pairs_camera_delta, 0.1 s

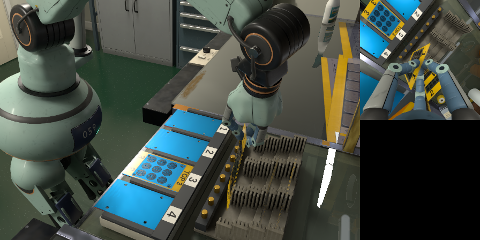R 131 31 687, -1 59 81, 98 18 -12, 0, tips 0 -8 146, 5 4 146, -6 4 146. Base. Camera 1428, 1 -82 -57

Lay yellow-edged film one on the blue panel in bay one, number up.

position x=-20 y=-19 z=+47 rotation rx=-9.6 ry=-17.1 rz=+1.7 grip=+12 thumb thumb_x=+0 thumb_y=+16 thumb_z=-9 index index_x=-20 index_y=-13 index_z=-15 middle middle_x=+20 middle_y=-12 middle_z=-15 | base forward=+0 left=+0 turn_left=+0.0
